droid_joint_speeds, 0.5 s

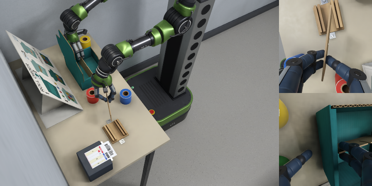R joints -13 19 59 -18 -83 -74, 555 -100 46, 0 36 -93, 0 93 36, 53, tips 0 -36 145, 12 35 147, -12 35 147. L joints 2 9 82 1 -56 154, 578 274 109, -4 28 -96, 94 -31 -13, 0, tips 0 7 145, 12 -8 146, -12 -7 146. Torso joints 829. Base. Camera 879 905 1152, -35 -46 -82, -84 54 6

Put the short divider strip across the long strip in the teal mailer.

[0.00, 0.00, -0.01, 0.00, 0.00, 0.00, 0.58, 0.000, 0.000, 0.000, 0.000, 0.000, 0.000, 0.000, 0.000, 0.000, -0.41, -0.18, 0.36, 0.35, -0.26, -0.52, 1.00, 0.000, 0.000, 0.000, 0.000, 0.000, 0.000, 0.000, 0.000, 0.000, 0.000, 0.000, 0.000, 0.000]
